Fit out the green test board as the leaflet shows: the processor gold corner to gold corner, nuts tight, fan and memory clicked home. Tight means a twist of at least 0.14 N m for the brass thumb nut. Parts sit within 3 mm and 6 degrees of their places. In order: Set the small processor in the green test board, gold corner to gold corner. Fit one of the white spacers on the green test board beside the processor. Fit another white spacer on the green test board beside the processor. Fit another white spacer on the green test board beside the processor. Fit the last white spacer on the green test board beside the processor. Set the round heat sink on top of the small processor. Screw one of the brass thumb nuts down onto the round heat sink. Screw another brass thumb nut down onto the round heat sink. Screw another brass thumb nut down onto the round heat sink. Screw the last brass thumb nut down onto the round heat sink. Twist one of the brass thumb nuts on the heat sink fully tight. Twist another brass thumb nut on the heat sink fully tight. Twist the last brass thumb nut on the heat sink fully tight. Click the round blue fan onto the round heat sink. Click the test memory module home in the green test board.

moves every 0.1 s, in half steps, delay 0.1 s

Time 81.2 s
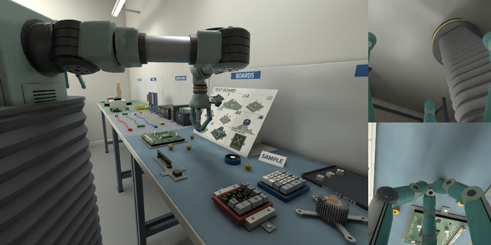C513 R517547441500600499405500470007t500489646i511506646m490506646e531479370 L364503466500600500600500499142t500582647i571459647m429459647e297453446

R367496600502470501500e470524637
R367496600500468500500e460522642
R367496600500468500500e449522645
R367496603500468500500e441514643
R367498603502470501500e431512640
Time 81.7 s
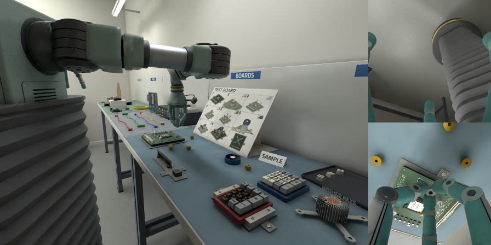C513 R492547460500600499413500451007t500489646i511506646m490506646e526484395 L364503466500600500600500499142t500582647i571459647m429459647e297452446

R368500601502470501500e422510635
R374504595502470501500e415514629
R390512583501474498500
R410524567501478498500
R436530545501484498500
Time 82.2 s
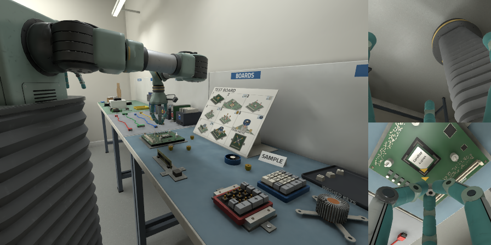C513 R469549479500600499424500435007t500489646i511506646m490506646e512486420 L364503466500600500600500499142t500582647i571459647m429459647e297452446

R460534526502486501500
R480526512
R491518504
hold
hold
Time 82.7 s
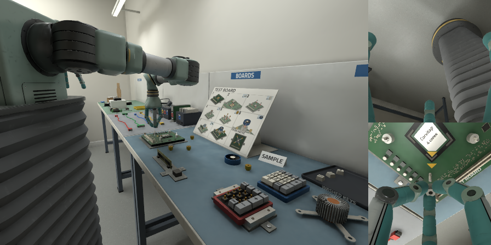C513 R462554484500600500429500430007t500489646i511506646m490506646e505490428 L364503466500600500600500499142t500582647i571459647m429459647e297452446

hold
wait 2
R499500497
R499504497
R499508497
R499510497
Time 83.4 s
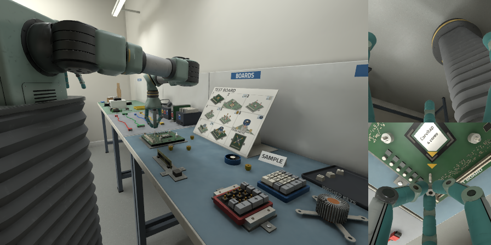C513 R462555484500600500429500430007t500489646i511506646m490506646e505490427 L364503466500600500600500499142t500582647i571459647m429459647e297452446

R498510499
R498512499
R498512499
R499512497
R499512497
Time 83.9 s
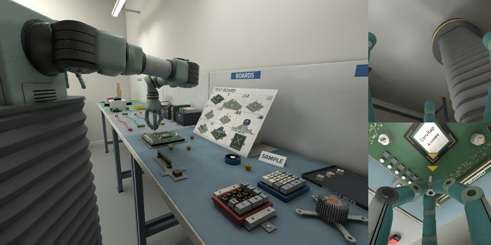C513 R462558484500600500429500430007t500489646i511506646m490506646e505492427 L364503466500600500600500499142t500582647i571459647m429459647e297452446

R499512497
R499512497
R497512498
R497512498
R497512498
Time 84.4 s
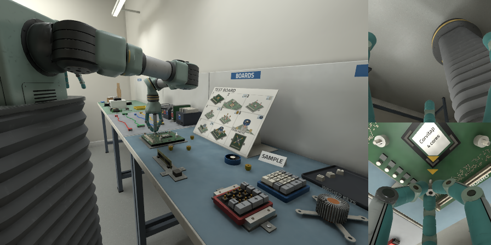C513 R463561484500600500429500430007t500489646i511506646m490506646e504493427 L364503466500600500600500499142t500582647i571459647m429459647e297452446

R499512497
R499512497
R499512497
R498512499
R498510499
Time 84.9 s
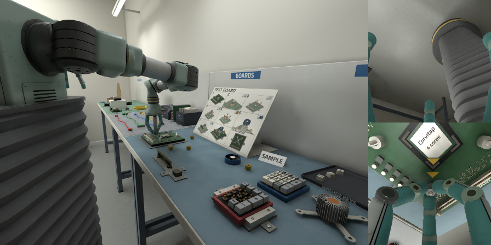C513 R463564484500600500429500430007t500489646i511506646m490506646e504495427 L364503466500600500600500499142t500582647i571459647m429459647e297452446

R497508498
R497504496
R497502496
hold
hold
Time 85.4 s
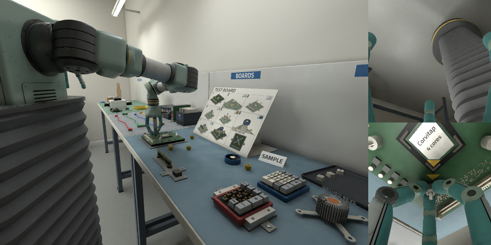C513 R462565484500600500429500430007t500489646i511506646m490506646e504496427 L364503466500600500600500499142t500582647i571459647m429459647e297452446

hold
hold
R499500497
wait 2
Rt500504498i495498498m505498498
Rt500499500i500500501m501500500
Rt500498500i501501500m499501500
Rt500497500i502501500m498501500
Rt500496500i503502499m497502500
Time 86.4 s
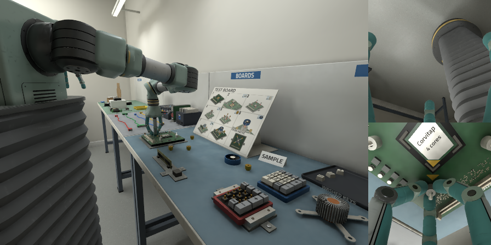C513 R462566484500600500429500430010t500488646i512507646m489506646e504496427 L364503466500600500600500499142t500582647i571459647m429459647e297452446

Rt500496500i504502500m496502500
R499498497m496502500
Rt500497500i501500500m496502500
Ri499500500
Rm499500500
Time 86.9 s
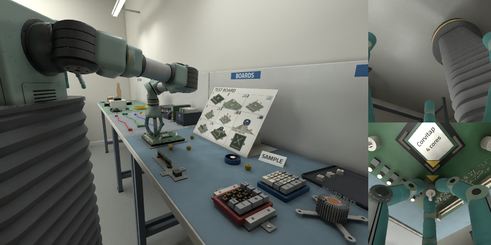C513 R463566484500600500429500430019t500483646i515509646m484509646e504496427 L364503466500600500600500499142t500582647i571459647m429459647e297452446

Rt500499501
Rm501500500
Ri500499500
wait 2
R499478497t500488501i508505501m492504501
R501454494t500477500i516510501m485509501
R510424485500502500500t500472500i520512501m480511501
R524406470500506500500t500485499i515509500
